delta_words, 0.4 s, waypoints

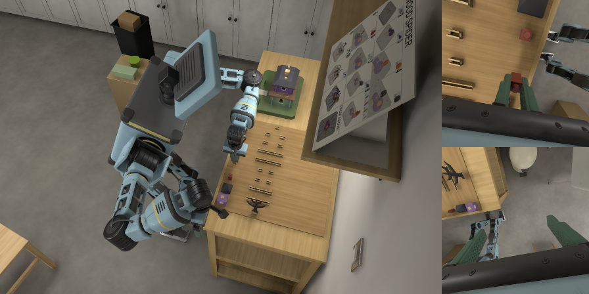R -74 1249 529, 1 100 1, -25 1 -97, 110. L 54 1556 976, -1 100 -1, -96 0 28, 17. Base. Camera 1634, -1 83 56, 100 1 0

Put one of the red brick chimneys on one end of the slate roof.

R right 0 L right 44 up 60 away 127 tipaway 0 close 17 B500500500
